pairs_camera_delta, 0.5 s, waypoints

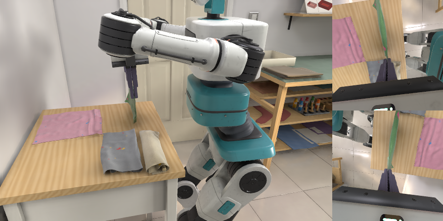R -171 -151 1126, 6 90 42, -97 14 -18, 2. L -122 -61 925, 5 90 43, 97 -14 18, 2. Base. Camera 1270, 0 -91 -41

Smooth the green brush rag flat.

R: position x=+2 y=-3 z=-3 rotation rx=+0.2 ry=+0.1 rz=-0.3 grip=-2 | L: position x=+3 y=-3 z=-2 rotation rx=-0.3 ry=+0.2 rz=-0.5 grip=-2 | base forward=+0 left=+0 turn_left=+0.0
